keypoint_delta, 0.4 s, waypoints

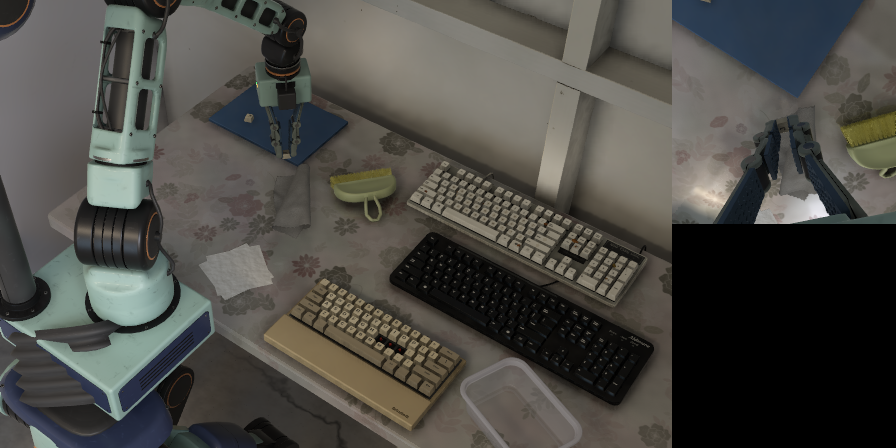R -93 1255 1456, -1 100 1, 98 1 18, 13. Base. Camera 1332, 0 71 70, 100 0 0

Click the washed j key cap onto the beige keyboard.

R543499393515501513486500483 B500500500
